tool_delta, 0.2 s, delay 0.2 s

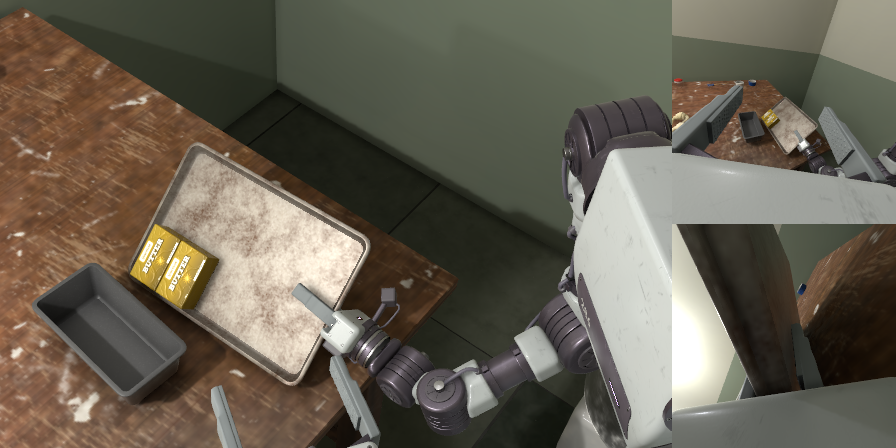R -21 1138 830, -75 -11 65, 37 75 55, 20. L -26 710 403, -35 7 94, 94 7 34, 104. Camera 2093, 3 76 65, 100 -4 0

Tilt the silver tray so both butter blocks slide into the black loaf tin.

R502492500503503494480 L500500499500500500500
